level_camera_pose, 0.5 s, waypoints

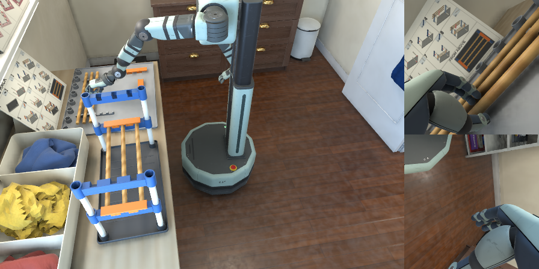R 173 1296 1704, 11 84 53, -95 25 -20, 81, tips 13 -10 103, 18 89 104, 3 90 105, -11 90 102. L -560 1004 1205, -34 94 -5, 93 34 14, 23, tips 12 -22 105, 20 -57 106, 6 -57 105, -8 -34 55. Base. Camera 1854, 0 74 67, 100 0 0
R543824676511584553405525480081t500500500i500500500m500500500r500500500 L360751551466594495593534514023t500500500i500500500m500500500r500500500 B500500500

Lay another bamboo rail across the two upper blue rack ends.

L360752551466594495593534514015t500495500i500505500m500504500r500500499
